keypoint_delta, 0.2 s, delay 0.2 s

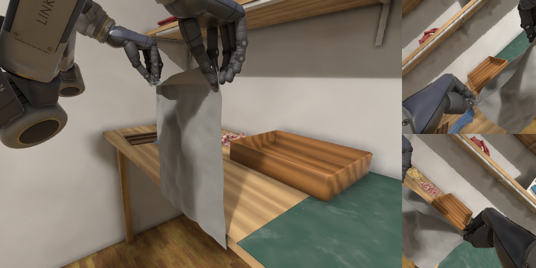R 23 1 364, 23 95 23, 66 -32 68, 0, tips 15 43 125, 23 51 126, 4 49 126, -13 47 122, -28 49 110. L -119 13 553, 29 95 14, -85 33 -41, 0, tips 13 -43 125, 23 -53 126, 5 -48 125, -12 -47 122, -27 -49 110. Base. Camera 1070, 0 27 96, 100 -1 0

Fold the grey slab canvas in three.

R515503510499500501505496507t503530485i496482492m501492495r500500500l500500500 L515503511502499502502498502t506470486i496521491m500507496l500500500 B500500500
